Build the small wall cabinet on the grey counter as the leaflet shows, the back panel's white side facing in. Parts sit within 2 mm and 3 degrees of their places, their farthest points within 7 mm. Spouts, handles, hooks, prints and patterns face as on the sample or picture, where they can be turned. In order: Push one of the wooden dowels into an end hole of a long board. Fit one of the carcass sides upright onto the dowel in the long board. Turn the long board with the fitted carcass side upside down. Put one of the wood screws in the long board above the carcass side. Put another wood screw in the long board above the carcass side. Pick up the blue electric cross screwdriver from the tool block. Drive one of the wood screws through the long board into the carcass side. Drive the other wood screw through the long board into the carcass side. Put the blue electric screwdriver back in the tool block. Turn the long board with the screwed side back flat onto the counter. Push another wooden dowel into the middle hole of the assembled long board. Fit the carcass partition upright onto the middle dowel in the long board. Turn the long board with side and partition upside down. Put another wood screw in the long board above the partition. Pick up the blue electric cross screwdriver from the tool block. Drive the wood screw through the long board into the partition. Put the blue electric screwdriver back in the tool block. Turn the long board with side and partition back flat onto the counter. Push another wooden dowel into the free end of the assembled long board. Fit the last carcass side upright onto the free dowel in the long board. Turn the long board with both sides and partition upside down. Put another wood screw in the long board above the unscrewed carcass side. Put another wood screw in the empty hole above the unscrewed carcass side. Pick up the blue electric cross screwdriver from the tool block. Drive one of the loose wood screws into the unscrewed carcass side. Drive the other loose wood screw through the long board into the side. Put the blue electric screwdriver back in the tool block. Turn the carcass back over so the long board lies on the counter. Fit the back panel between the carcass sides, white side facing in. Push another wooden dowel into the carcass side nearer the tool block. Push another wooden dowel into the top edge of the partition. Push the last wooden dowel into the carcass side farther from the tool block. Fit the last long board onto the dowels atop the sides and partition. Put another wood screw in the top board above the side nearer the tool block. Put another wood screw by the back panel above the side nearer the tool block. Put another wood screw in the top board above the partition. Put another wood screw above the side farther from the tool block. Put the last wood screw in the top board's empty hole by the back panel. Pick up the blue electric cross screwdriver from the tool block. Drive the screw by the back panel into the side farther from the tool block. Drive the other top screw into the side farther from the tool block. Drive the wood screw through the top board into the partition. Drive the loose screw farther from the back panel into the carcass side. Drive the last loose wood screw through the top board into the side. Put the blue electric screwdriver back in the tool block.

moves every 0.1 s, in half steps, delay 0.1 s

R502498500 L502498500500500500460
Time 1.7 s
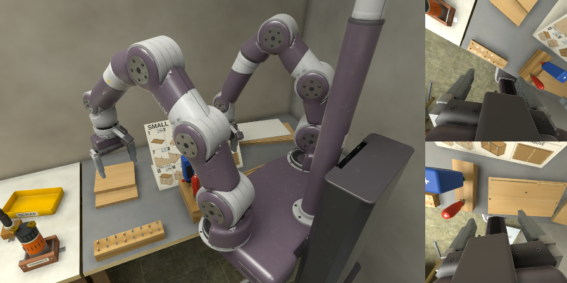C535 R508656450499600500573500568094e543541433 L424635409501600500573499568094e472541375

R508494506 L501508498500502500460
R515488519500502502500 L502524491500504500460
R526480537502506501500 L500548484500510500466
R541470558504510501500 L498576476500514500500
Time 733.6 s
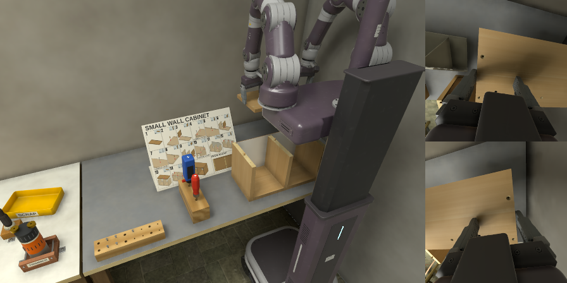C535 R610644574489599496592512537083e627529539 L547645546511599504592489537083e545526511

hold
hold
B498501500
B491502500
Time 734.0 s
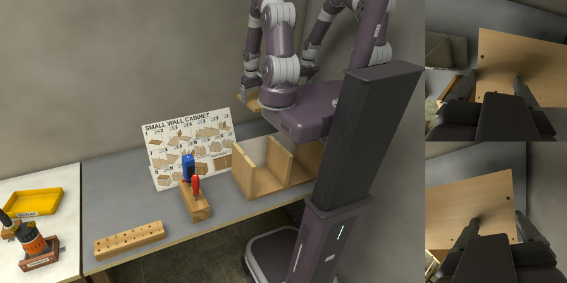C535 R610644574489599496592512537083e627529539 L547645546511599504592488537083e545526511

R487494491 B480505500
B468508500
B458510500
B449512500
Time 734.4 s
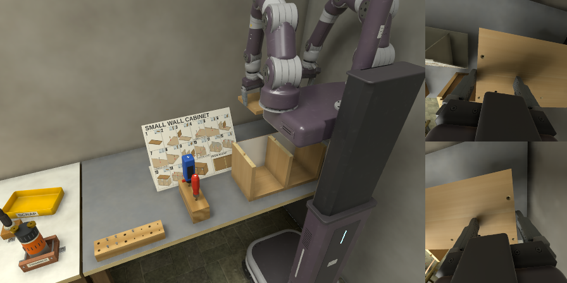C535 R611644567489599496592512537083e628529530 L548646539511599504592489537083e546526503

B442514500
B440515500
B438515500
B438515500
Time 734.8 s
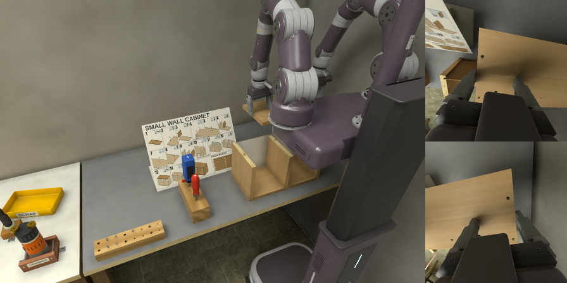C535 R615643540489599496592512537083e632529505 L552645512511599505592488537083e550526478

B439515500
B444514500
B450512500
B459510500
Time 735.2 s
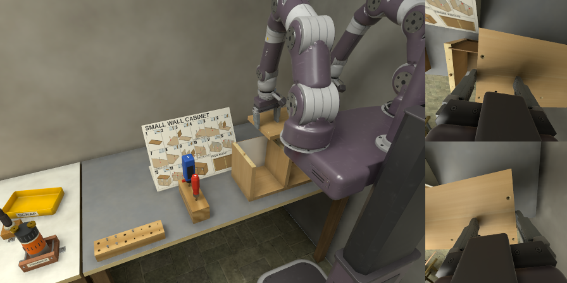C535 R618643514489599496592511537083e635529479 L556645486511599505592488537083e553526452

B469508500
B480505500
B492502500
hold
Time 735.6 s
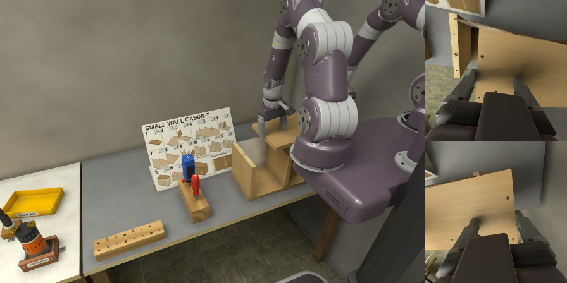C535 R620643498489599497592511537083e637529465 L558645471511599505592488537083e555526437

hold
hold
hold
hold
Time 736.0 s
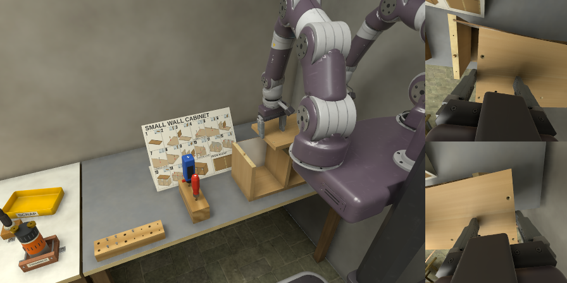C535 R620644500489599496592512537083e637529464 L557646472511599504592488537083e555526437

hold
hold
hold
hold
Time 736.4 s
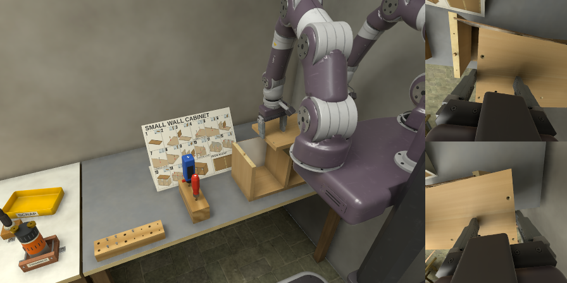C535 R620643499489599496592511537083e637529464 L558645471511599505592488537083e555526437

R478500493 L501498506
R464506495497502505500 L489502507503502495500
R447512501 L470510512
R432518507 L457516517
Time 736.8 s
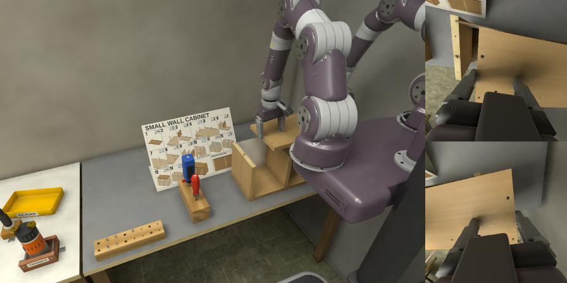C535 R618645500489599496592512537083e636530465 L555646472511599505592488538083e554527437

R424522511 L449520519
R422524511499500504500 L445520520
R426520510 L451518519
R435516506 L459516517
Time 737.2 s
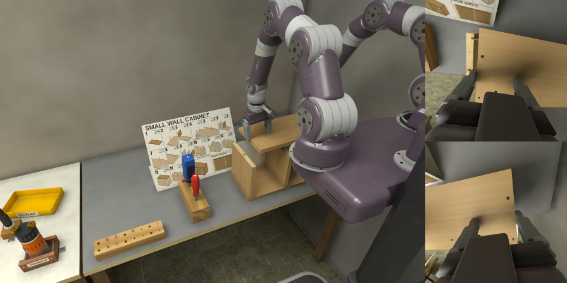C535 R605650503489599495592512537083e628537469 L542652476511599504592488538082e545533440

R453510502 L476508512
R469504500 L493500506
L505496505
R488494495
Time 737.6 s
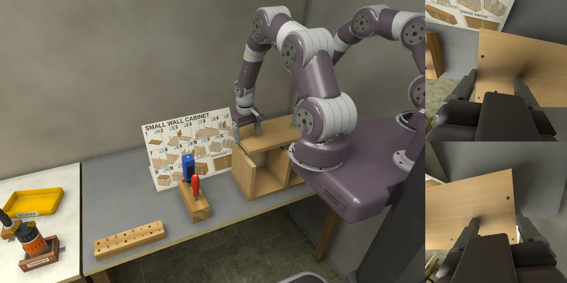C535 R596654505489599495592512538083e623542470 L534655478511599505592488537083e540537441

hold
hold
hold
R491496488 L516496496
R493498481 L518496489
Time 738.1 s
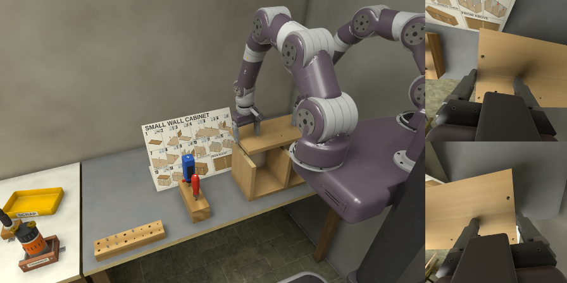C535 R596654505489599495592512538083e622542470 L534655478511599505592488538083e540538441

R497498472 L520498481
R499500465 L523498476
R502500460 L524500473
R500502461 L524502473
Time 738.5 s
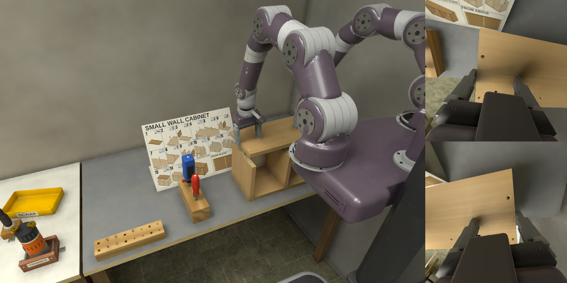C535 R598655500489599496592512537083e623540468 L535656473511599505592488537083e540536440

R498506468 L523504478
R496508474 L519506485501500496500
R492508485 L517508494
R491510490 L515510500
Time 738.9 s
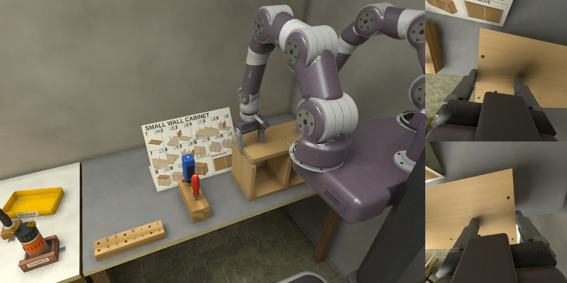C535 R600657495489599496592512537083e623540467 L537658469510599505592488537083e540537439

R490508492 L513508503
R490506492 L513504503
R488504493 L513502503
R488504495 L515502502
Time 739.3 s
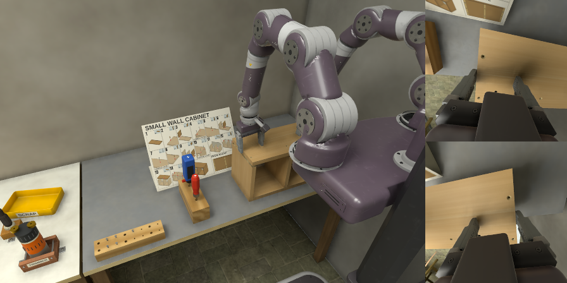C535 R600659495489599496592512537083e623542468 L537661469510599505592489537083e540539440

L515504502
R488504495
hold
hold
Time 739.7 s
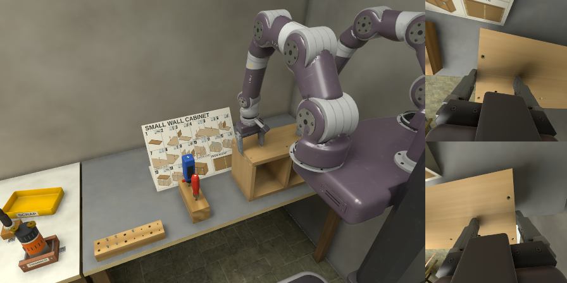C535 R600660495489599496592512537083e622543468 L537661469510599505592489537083e540539441

hold
R490506494 L513506501
R491512496 L511510501
R495518495 L508516500
R497524497 L508522500
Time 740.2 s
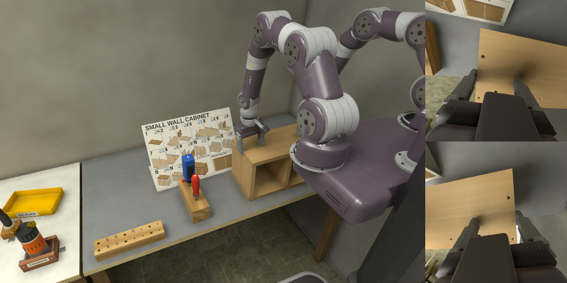C535 R600661495489599496592512537083e622543468 L537662469510599505592489537082e540540441

R497526497 L506524499
R497524497 L506522499
R497518497 L506518499
R497512497 L506512499
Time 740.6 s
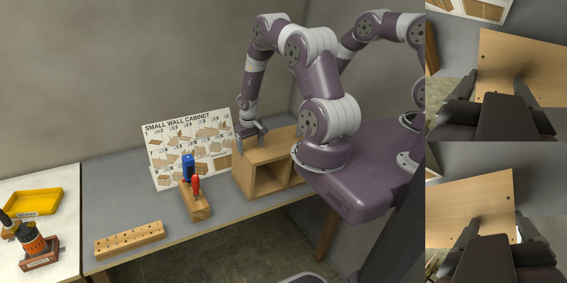C535 R600661495486599496592514537082e623545469 L537663469512599506592486537082e539542441

R497508497 L506508499
R497506497 L506504499
hold
hold
hold
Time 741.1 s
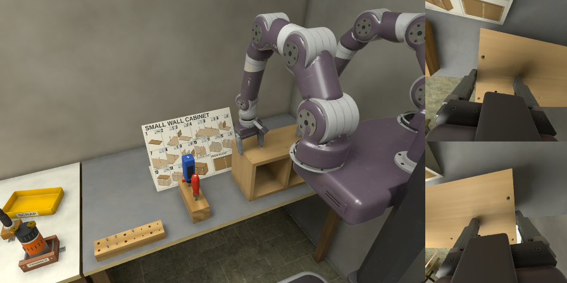C535 R600661495487599495592514537082e623544469 L537663469513599506592486537082e539541441

R497502497 L506502499
R498500499 L506498499
R498496499 L506496499
R500494498 L504492499
R502492500 L501490498
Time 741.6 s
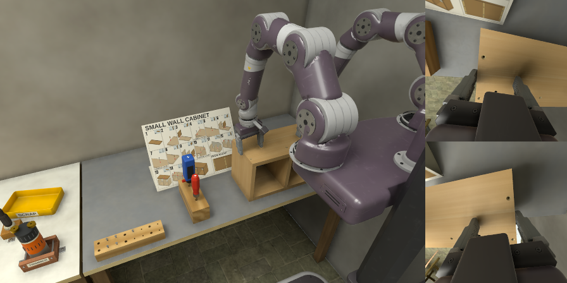C535 R600661495487599495592514537081e623544469 L537663469513599505592486537081e539541440

R504490501 L499488496
R511486501 L494486493
R515484502 L489486490
R511486503 L490486492
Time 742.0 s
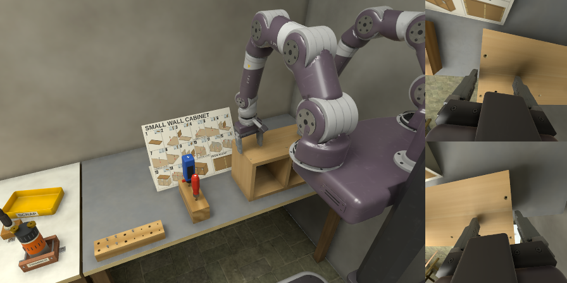C535 R602659496487599495592514537080e624543468 L536661468513599506592486537080e539539439

R507488502 L493488496
R504492499 L497492497
hold
L501498498
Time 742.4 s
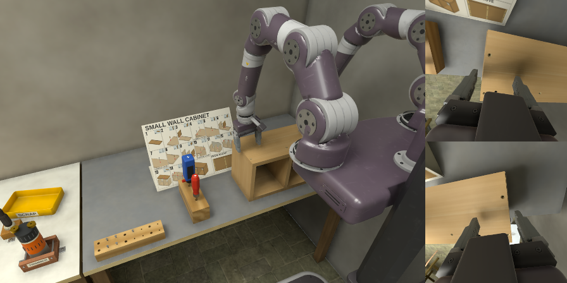C535 R603657496487599495592514537080e625541468 L534659467513599506592486537080e538537438

hold
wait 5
R502490500 L501492498
R504480499 L500480498
R510466499500502500500 L494466493
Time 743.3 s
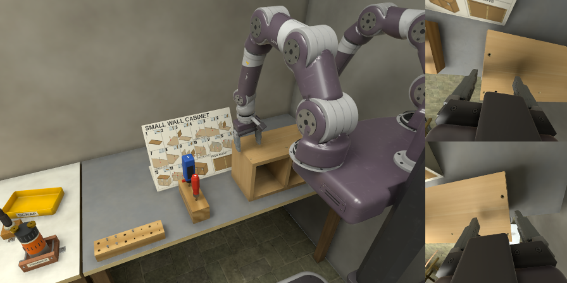C535 R603656496487599495592514537080e625540468 L534657467513599505592486537080e538537438

R518454499 L485456489
R541448500501506496500 L466456478
R566450500500510492500 L442462465
R592452504501514489500 L415474451
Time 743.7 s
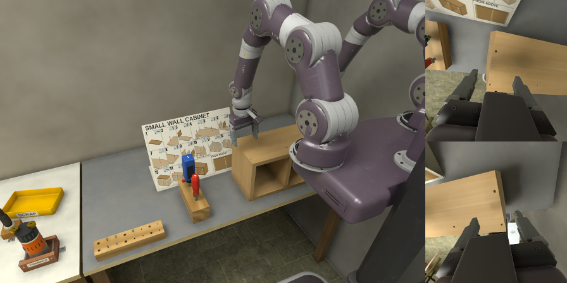C535 R612645497490599496594511533080e632530464 L526648463513599506592486537080e534529431

R611458505503518489500 L400486441
R610464503503520489500 L395500436
R599468502503516487500 L392510432
R575476502501512489500 L391520428
